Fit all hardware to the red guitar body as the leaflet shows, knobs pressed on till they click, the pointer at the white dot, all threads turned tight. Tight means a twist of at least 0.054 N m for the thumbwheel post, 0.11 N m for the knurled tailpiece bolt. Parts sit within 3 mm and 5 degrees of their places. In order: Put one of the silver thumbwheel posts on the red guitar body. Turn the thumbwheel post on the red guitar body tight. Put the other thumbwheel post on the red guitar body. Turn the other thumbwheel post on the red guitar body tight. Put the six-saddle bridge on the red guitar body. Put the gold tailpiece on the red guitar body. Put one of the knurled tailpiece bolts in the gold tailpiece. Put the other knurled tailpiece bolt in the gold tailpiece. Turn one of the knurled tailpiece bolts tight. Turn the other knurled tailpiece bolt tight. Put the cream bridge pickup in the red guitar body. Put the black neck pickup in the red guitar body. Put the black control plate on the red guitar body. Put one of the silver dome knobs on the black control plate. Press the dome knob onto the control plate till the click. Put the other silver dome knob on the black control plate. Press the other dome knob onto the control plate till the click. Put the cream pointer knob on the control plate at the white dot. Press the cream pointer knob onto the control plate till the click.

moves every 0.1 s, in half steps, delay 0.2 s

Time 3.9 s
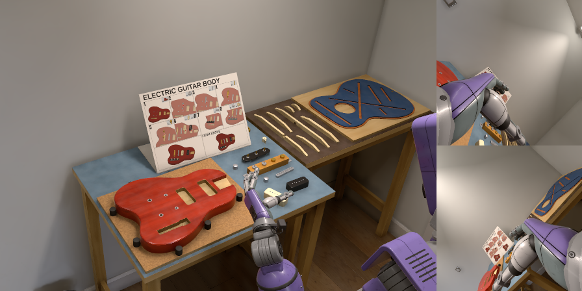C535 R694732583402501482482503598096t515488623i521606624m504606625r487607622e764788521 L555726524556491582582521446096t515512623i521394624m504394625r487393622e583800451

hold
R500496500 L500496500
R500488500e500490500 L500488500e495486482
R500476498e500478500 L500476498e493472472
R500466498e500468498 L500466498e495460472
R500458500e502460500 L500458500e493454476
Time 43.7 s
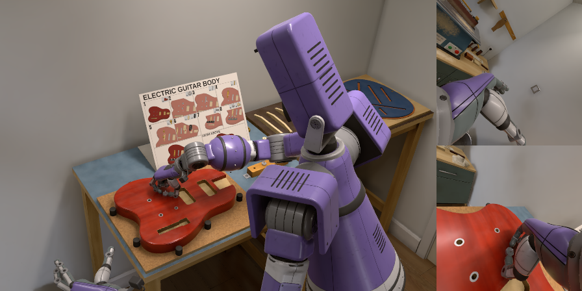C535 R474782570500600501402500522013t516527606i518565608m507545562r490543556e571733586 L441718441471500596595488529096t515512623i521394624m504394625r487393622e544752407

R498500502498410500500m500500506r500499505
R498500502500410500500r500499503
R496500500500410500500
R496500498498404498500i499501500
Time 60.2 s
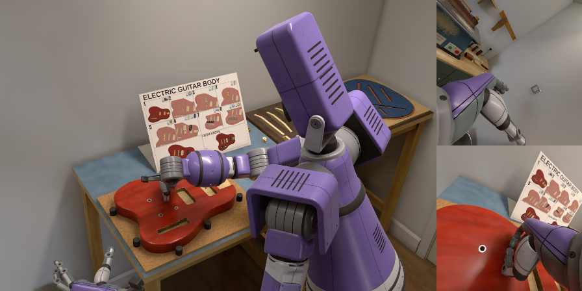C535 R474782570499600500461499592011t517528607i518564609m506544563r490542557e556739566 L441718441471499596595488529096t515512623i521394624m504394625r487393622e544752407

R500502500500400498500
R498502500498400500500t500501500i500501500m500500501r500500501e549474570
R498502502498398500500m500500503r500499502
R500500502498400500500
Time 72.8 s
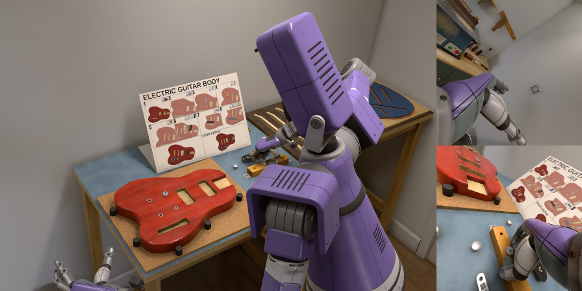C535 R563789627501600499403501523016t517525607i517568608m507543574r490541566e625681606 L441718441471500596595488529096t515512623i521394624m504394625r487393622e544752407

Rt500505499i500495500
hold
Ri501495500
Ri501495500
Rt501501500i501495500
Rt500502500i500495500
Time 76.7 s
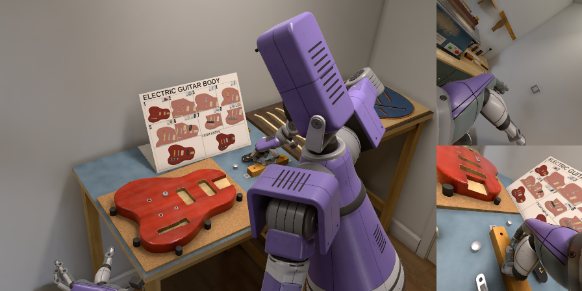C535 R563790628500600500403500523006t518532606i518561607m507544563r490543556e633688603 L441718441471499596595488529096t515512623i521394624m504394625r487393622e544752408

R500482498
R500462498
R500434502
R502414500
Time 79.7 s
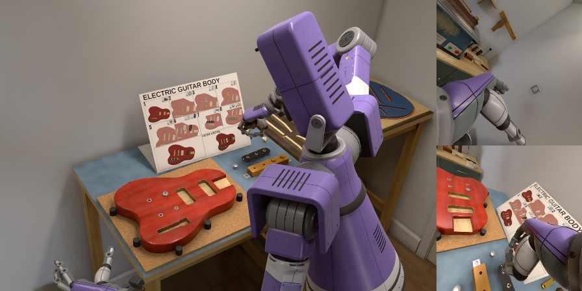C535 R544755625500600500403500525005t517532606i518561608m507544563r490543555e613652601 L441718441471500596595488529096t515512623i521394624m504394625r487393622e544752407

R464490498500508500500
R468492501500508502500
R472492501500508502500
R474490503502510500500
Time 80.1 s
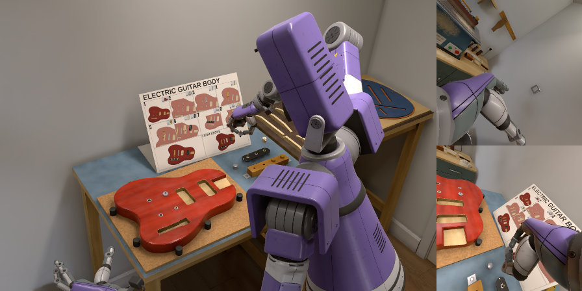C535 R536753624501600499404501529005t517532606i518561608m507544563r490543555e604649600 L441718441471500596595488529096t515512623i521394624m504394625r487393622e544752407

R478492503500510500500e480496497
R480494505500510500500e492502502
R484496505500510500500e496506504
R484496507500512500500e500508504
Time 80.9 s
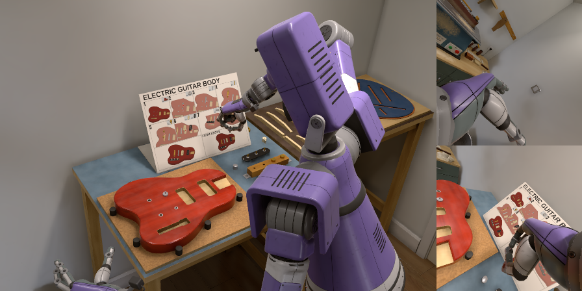C535 R527750627500600500411500546005t517532606i518561608m507544563r490543555e602651602 L441718441471500596595488529096t515512623i521394624m504394625r487393622e544752407

R511500516500510500500e506500500
R513502513500508500500t499504497m500501500r500501500e551536516
R516502511e575564523
R518500509500502500500e579576519
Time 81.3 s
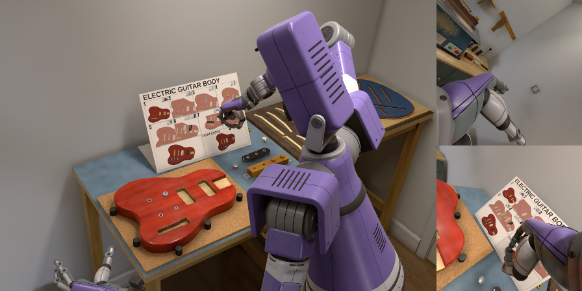C535 R529750631500600500415500553005t517532606i518561608m507544563r490543555e605653603 L440718441471500596595488529096t515512623i521394624m504394625r487393622e544752408

R520502509e577582513
R522504507e570584507
R526500507e564582499
R532504505500498500500e560580491
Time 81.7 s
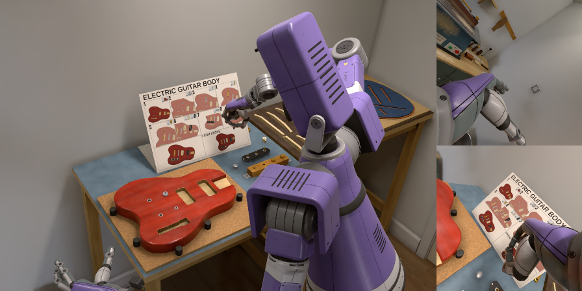C535 R534750633500600500416500554006t517532606i518561608m507545563r490544555e621671606 L441718441471499596595488529096t515512623i521394624m504394625r487393622e544752408

R534504503500494500500e557582486
R534500501500492500500e551576480
R536502498500492500500e545570478
R538500496500490500500e541564474
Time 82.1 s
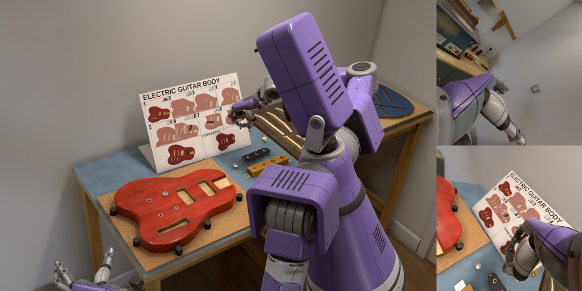C535 R540751634500600500415500552006t517532606i518561608m507545563r490544555e633688603 L441718441471500596595488529096t515512623i521394624m504394625r487393622e544752407

R544502494500488498500e539562470
R542496492500484500500e535550469
R542496490500484500500
R541498488500484500500
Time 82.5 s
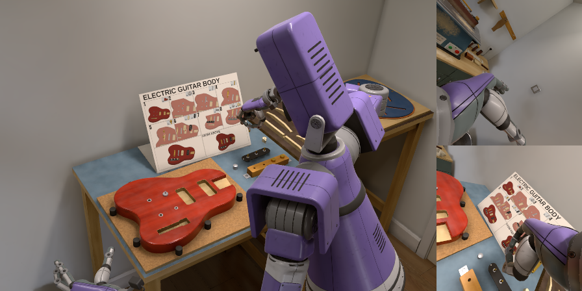C535 R549751632500600500410500545006t517532606i518561608m507545563r490544555e642702596 L441718441471499596595488529096t515512623i521394624m504394625r487393622e544752408

R537496488500484500500
R533494487500484498500
R526494489500486498500
R522496491498488500500
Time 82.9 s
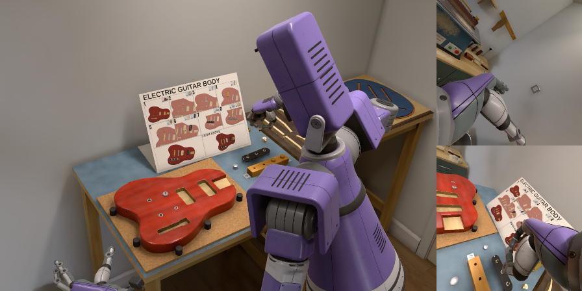C535 R558750630499600500406499533006t517532606i518561608m507545563r490544555e648709590 L441718441471499596595488529096t515512623i521394624m504394625r487393622e544752407

R518496493498490500500
R514496497500494500500
R508498498500496500500
hold
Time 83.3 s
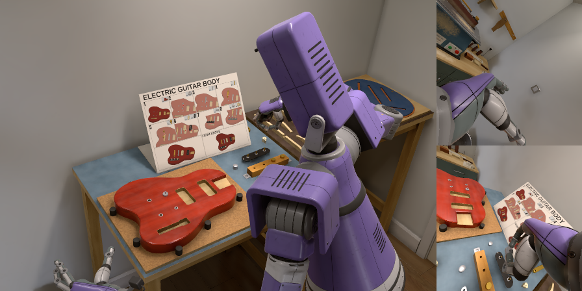C535 R563749628499600500403499524006t517532606i518561608m507545563r490544555e650711587 L441718441471500596595488529096t515512623i521394624m504394625r487393622e544752407

hold
R500500500500500498500
Re496508500
Re488532493
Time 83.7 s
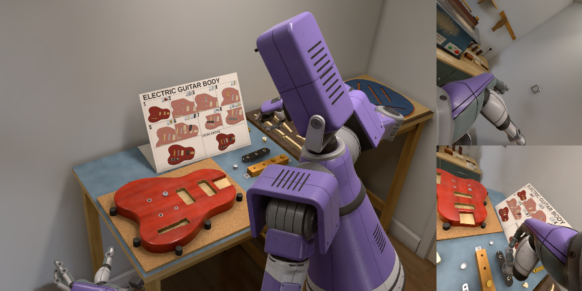C535 R563749628500600500403500524006t517532606i518561608m507545563r490544555e650711587 L441718441471500596595488529096t515512623i521394624m504394625r487393622e544752407

Re480550489
R500500500e475556487
Re469558487
Re465558486
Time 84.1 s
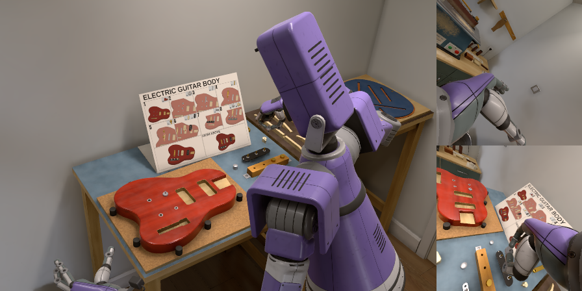C535 R563749628500600500403500524006t517532606i518561608m507545563r490544555e646721585 L441718441471500596595488529096t515512623i521394624m504394625r487393622e544752408

Re459556486
Re455554486
Re458542488
hold
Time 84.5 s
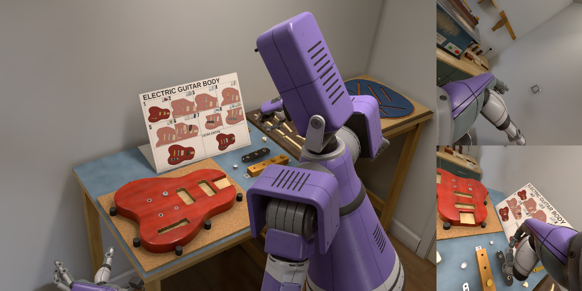C535 R563748627500600500403500524006t517532606i518561608m507545563r490544555e637733582 L441718441471500596595488529096t515512623i521394624m504394625r487393622e544752408

hold
hold
R483492483500496500500
R463486466500492500500
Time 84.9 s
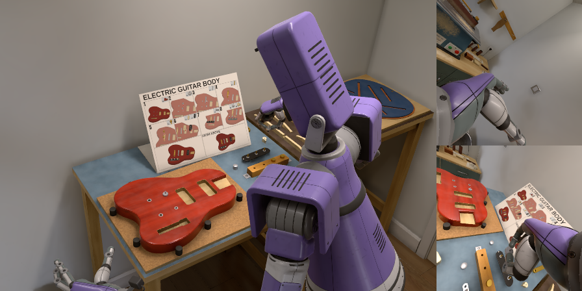C535 R563749627500600500403500524006t517532606i518561608m507545563r490544555e634736581 L441718441471500596595488529096t515512623i521394624m504394625r487393622e544752408

R450488452500482500500
R442494443500470500500
R440498443500464500500
R440502445498464500500e465498521
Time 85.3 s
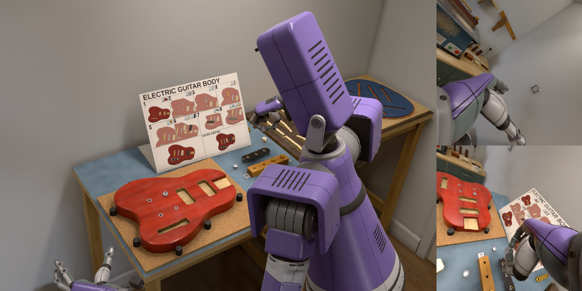C535 R553746618501600500401501510006t517532606i518561608m507545563r490544555e631734584 L441718441471500596595488529096t515512623i521394624m504394625r487393622e544752408

R440504445498464502500
R440506443498464502500
R442506445500466502500
R440508443500464502500
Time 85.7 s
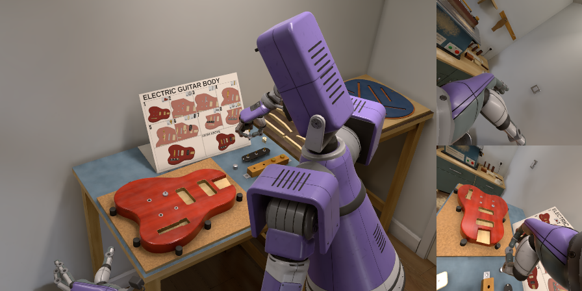C535 R542747608501600500401501486006t517532606i518561608m507545563r490544555e623733589 L441718441471500596595488529096t515512623i521394624m504394625r487393622e544752408

R442510445498464500500
R442512445498464500500
R442512445500466502500
R440514443500464502500
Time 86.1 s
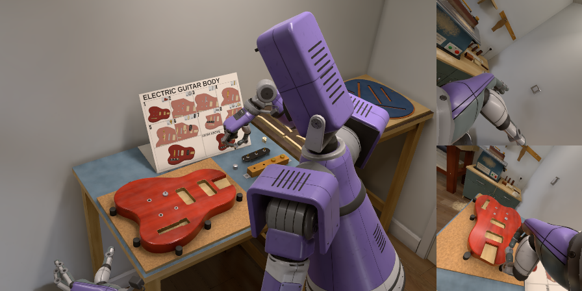C535 R529749595501600500408501460006t517532606i518561608m507545563r490544555e611733592 L441718441471500596595488529096t515512623i521394624m504394625r487393622e544752408

R440514445500464500500e424514489
R442516447500466500500
R444518446500466502500
R444520446500464502500
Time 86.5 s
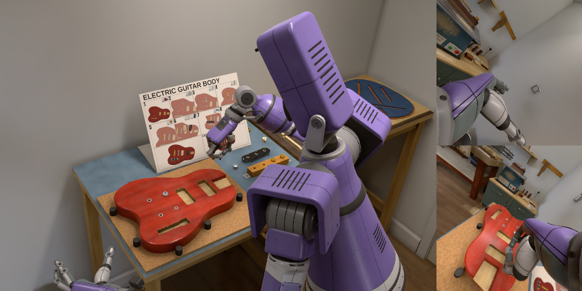C535 R515752583501600500423501437006t517532606i518561608m507545563r490544555e594736591 L441718441471500596595488529096t515512623i521394624m504394625r487393622e544752408

R444520448500464500500
R442522445500466500500
R442526445500464500500
R446530450500464500500
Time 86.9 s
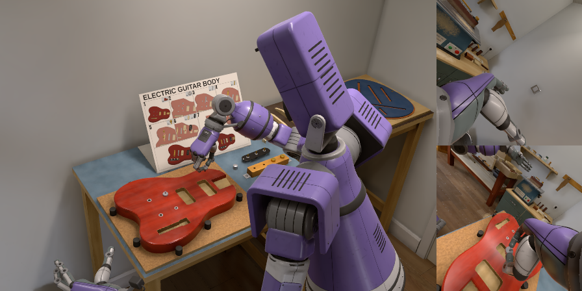C535 R501758570501600500445501416006t517532606i518561608m507545563r490544555e578736586 L441718441471500596595488529096t515512623i521394624m504394625r487393622e544752408

R446534450500466502500
R448540450500466502500
R454548456500472500500
R461554464500480500500
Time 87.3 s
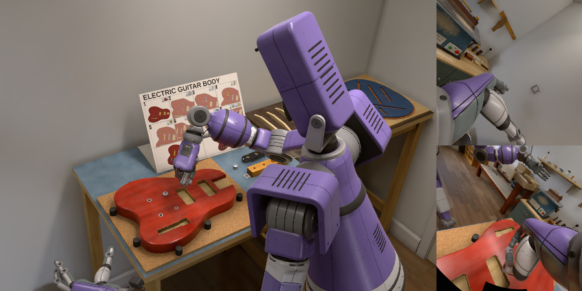C535 R491764560501600500467501406006t517532606i518561608m507545563r490544555e563734579 L441718441471500596595488529096t515512623i521394624m504394625r487393622e544752408

R477552479500490502500
R490544490
R498526498
R500508500500500500500
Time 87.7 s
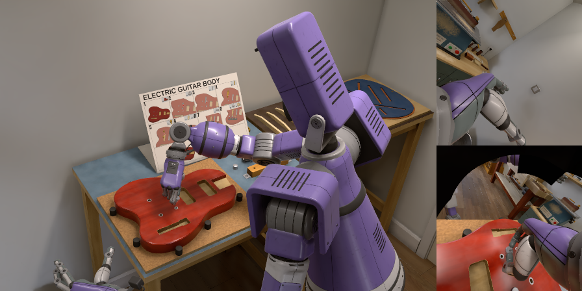C535 R483775554501600500479500402006t517532606i518561608m507545563r490544555e557734573 L441718441471500596595488529096t515512623i521394624m504394625r487393622e544752408

hold
hold
hold
hold
hold
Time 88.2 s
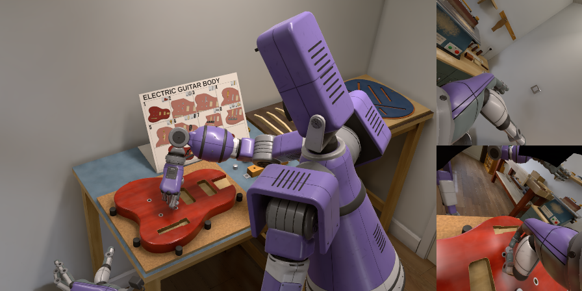C535 R483777554501600500480500402006t517532606i518561608m507545563r490544555e556734573 L441718441471500596595488529096t515512623i521394624m504394625r487393622e544752408

R500502500
R500504500498500496500
R500506500496500494500
R498506500
R500506502
R500506500
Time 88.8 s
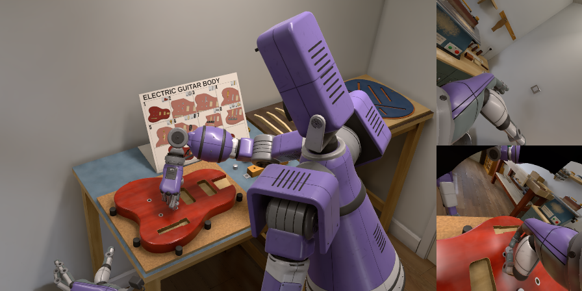C535 R483778554503600499479499402006t517532606i518561608m507545563r490544555e555733572 L441718441471500596595488529096t515512623i521394624m504394625r487393622e544752408

R500506500
R500506500
R500508500
R500510500
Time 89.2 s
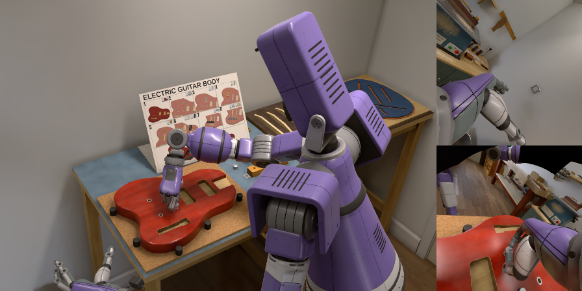C535 R483780554503600499479499402006t517532606i518561608m507545563r490544555e555734572 L441718441471500596595488529096t515512623i521394624m504394625r487393622e544752408

R500508500
hold
hold
hold
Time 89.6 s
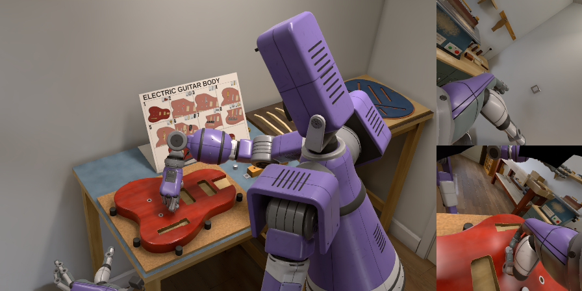C535 R483781554503600499479499402006t517532606i518561608m507545563r490544555e555734572 L441718441471500596595488529096t515512623i521394624m504394625r487393622e544752408

R500502500502522500500
R500502500502548498500
R500504502502578498500
R500504502504600498500
R502502502504606500500e575556485
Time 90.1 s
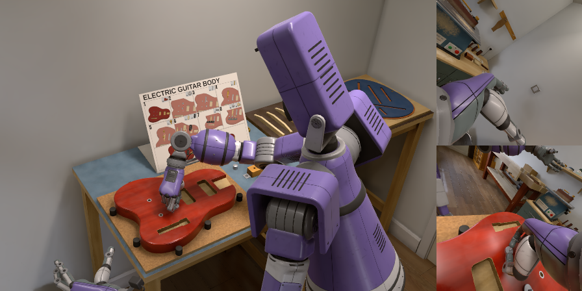C535 R483781554504600499448501414006t517532606i518561608m507545563r490544555e563740573 L441718441471500596595488529096t515512623i521394624m504394625r487393622e544752408

R502502502504610500500
R502502500504608500500
R502502500504610500500t500503498i501493497
R502502500504610498500e504528444
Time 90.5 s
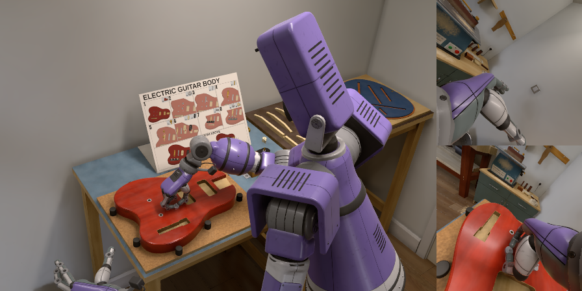C535 R484781555504600499405504468006t517532606i518561608m507545563r490544555e577750567 L441718441471500596595488529096t515512623i521394624m504394625r487393622e544752407

R502502500504608498500e483504473
R500502498506608500500e464490490
R500502500506612500500e448492464
R500502500506610498500
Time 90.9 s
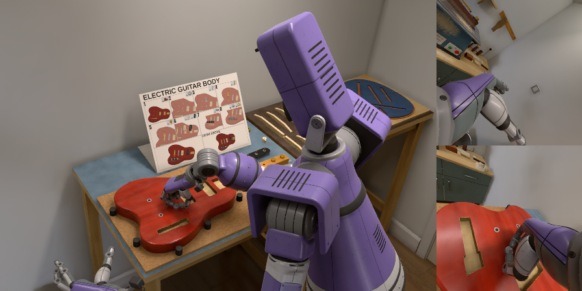C535 R485781555504600498417504556006t516532606i518561608m507545563r490544555e574753560 L441718441471500596595488529096t515512623i521394624m504394625r487393622e544752408

R500502498504606498500e433490423
R500502498504588498500e440478451
R500502500504564498500e451474480
R500500500504534498500
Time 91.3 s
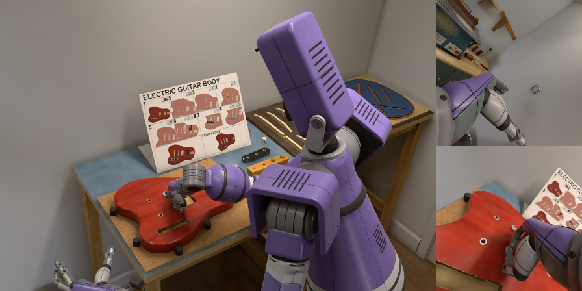C535 R485781554503600498472503596006t516532606i518561608m507545563r490544555e561751547 L441718441471500596595488529096t515512623i521394624m504394625r487393622e544752408

hold
R498502502500502500500
hold
hold
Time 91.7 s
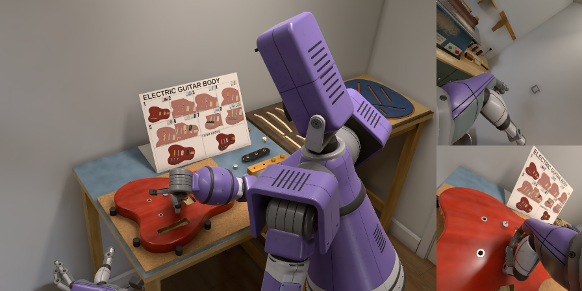C535 R485781554504600499493501600006t516532606i518561608m507545563r490544555e557748546 L441718441471500596595488529096t515512623i521394624m504394625r487393622e544752408

Rt501502499i501494498e498498510
R498500502500496500500t500501499i500498499
R498502502500478500500t500499500i500501500e511498534
R498502504498456500500t500498500
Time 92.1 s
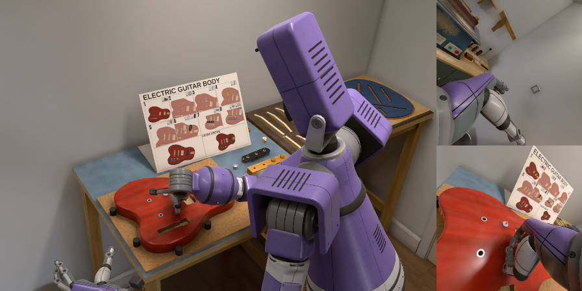C535 R485781554503600499491501600006t516532606i518561608m507545563r490544555e557748547 L441718441471500596595488529096t515512623i521394624m504394625r487393622e544752407

R498502504496430500500i500502500
R500502504496410500500t500497500i500503500
R500502502496402502500
R500500502496400502500
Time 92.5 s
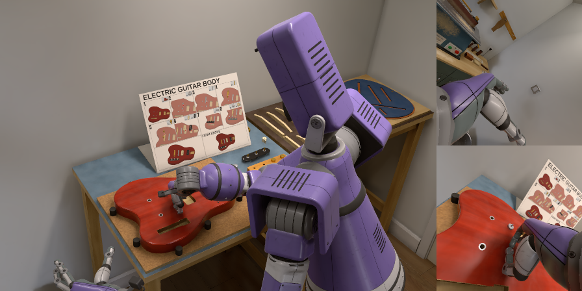C535 R485782554504600499454503589009t516530606i518563608m507545563r490544555e566749559 L441718441471499596595488529096t515512623i521394624m504394625r487393622e544752408

R498500502496396502500
R498500500494400502500t501501500m500499505r500498504
R498500500494400500500m500500506r500497506
R498498500494398502500m500500506r500498507
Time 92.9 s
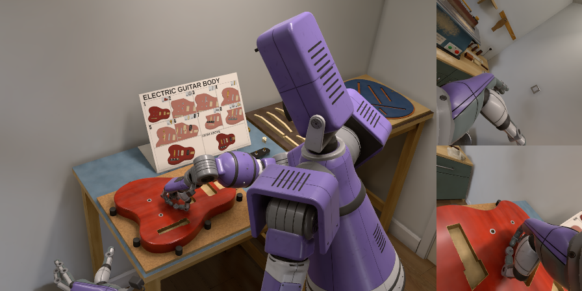C535 R484782555504600500406504533012t516528606i518565608m507545563r490544556e576745575 L441718441471499596595488529096t515512623i521394624m504394625r487393622e544752408

R498498500494400502500m500500505r500499506
R498498500494400502500m500499505
R498498500494398502500r500499503
R498498500494400502500
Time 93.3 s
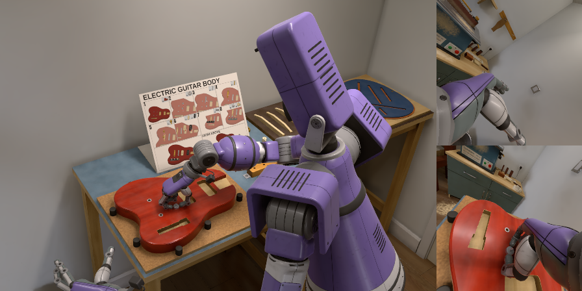C535 R484782554504600500409504459011t517529606i518565608m507544571r490541564e574735585 L441718441471500596595488529096t515512623i521394624m504394625r487393622e544752408

R498498498494400500500r500500501
R498498496494402502500
R498498496498428504500m499500501
R500500496502456506500
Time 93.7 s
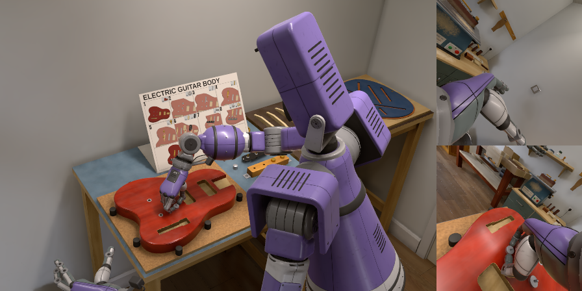C535 R484782554504600499462501408010t517529606i518565608m507544573r490540566e559728581 L441718441471500596595488529096t515512623i521394624m504394625r487393622e544752408

R502500498502480504500
R500500500500494502500
hold
hold
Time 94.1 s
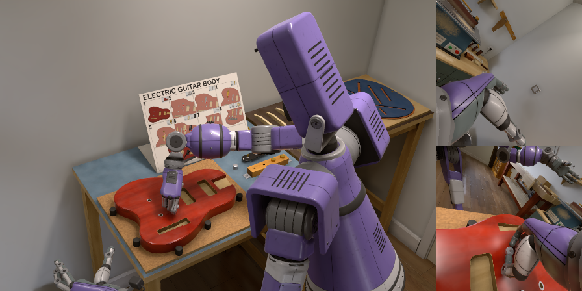C535 R484782554500600500490500401010t517529606i518565608m506544574r490540566e555727579 L441718441471500596595488529096t515512623i521394624m504394625r487393622e544752408

R500500500500502500500t501502500i500497499
Rt500505500i500494499
R500500500500502500500
R500500500500506500500t500499500i500495500
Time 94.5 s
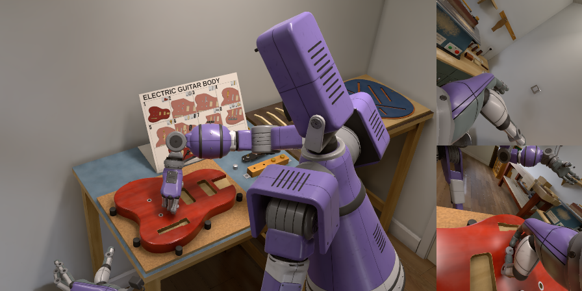C535 R483782554500600500489500401007t517531606i518562608m506544574r490540566e555727579 L441718441471500596595488529096t515512623i521394624m504394625r487393622e544752408

R500500500500522500500t501500499i500499499
R500500500500542500500t501503498i501497498m500500498r500500499
R500502502502568500500t501506497i501496497m501500497r500500497
R502500502500588500500t501506498i501495498
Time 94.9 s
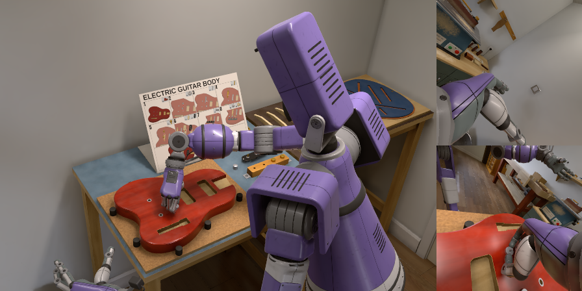C535 R483782554500600500467500406006t517531606i518561607m506544573r490540565e559729581 L441718441471500596595488529096t515512623i521394624m504394625r487393622e544752407

R502500502500598500500t501506498i501494498m500500497r500500497
R502500500500598500500m500500497r500500497
R502500500500598502500m500500497
R502502500500596502500m500500497r500500497
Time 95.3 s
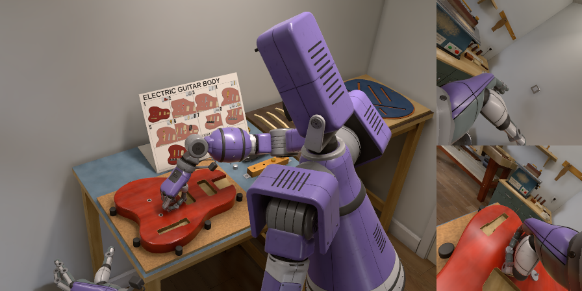C535 R484782554501600501417501444005t517532606i518561608m506544570r490540562e574735585 L441718441471499596595488529096t515512623i521394624m504394625r487393622e544752408

R502502498500598502500
R502500498500600500500m500500497r500501497
R502500498500600500500
R500502498502596500500m500500497r500501498
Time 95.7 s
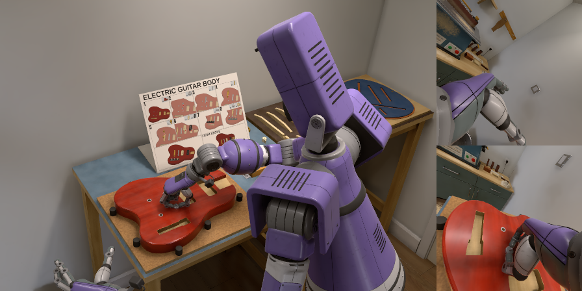C535 R484782555500600499403501522005t517532606i518561608m506544566r490541558e578744578 L441718441471500596595488529096t515512623i521394624m504394625r487393622e544752408

R500502498502600500500
R500500498502600498500m500501498r500501499
R500500498502600498500
R500500498502594498500e437496423
